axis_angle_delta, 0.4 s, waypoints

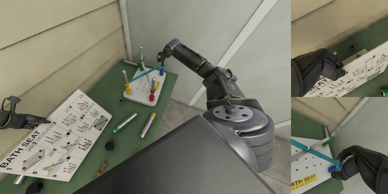R 614 -448 246, 2 -6 -100, 99 -17 3, 37, tips 13 14 105, 20 64 106, 5 64 105, -9 34 55, -18 33 50. L 498 300 250, -22 -54 -81, -68 -52 52, 0, tips 13 -28 104, 18 -39 104, 4 -39 103, -8 -34 54, -18 -33 49. Base. Camera 116 -36 711, 49 -28 -82, -49 -87 0

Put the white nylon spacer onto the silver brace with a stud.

right position: 0.0 0.0 0.0; gripper: 3.7; thumb: 0.0 0.0 0.0; index: 0.0 0.0 -0.1; middle: 0.0 0.0 0.0; ring: 0.0 0.0 -0.1; little: 0.0 0.0 0.0
left position: 2.3 -2.7 0.0; rotation: 0.00 0.04 1.00 3.9; thumb: 0.3 -2.5 -1.1; index: -0.4 1.3 -0.7; middle: 0.0 0.9 -0.7; ring: 0.0 0.0 -0.3; little: 0.1 0.0 -0.3
base: 0.0 0.0 0.0
